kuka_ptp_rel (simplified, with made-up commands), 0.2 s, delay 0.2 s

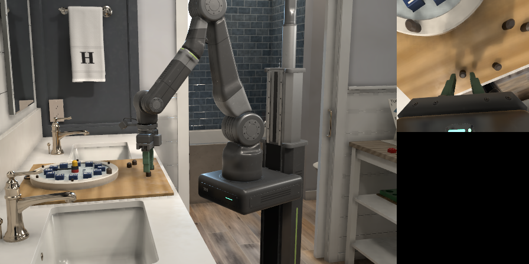R joints 12 26 115 0 40 35, 372 -131 946, 0 0 -100, -72 -69 0, 33. Torso joints 488. Base. Camera 1070 1091 1315, -59 -79 -17, -80 60 0

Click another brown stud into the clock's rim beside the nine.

PTP_REL {A1 -0.01, A2 0.34, A3 0.08, A4 0.00, A5 -0.42, A6 0.01}
GRIP(0.0)
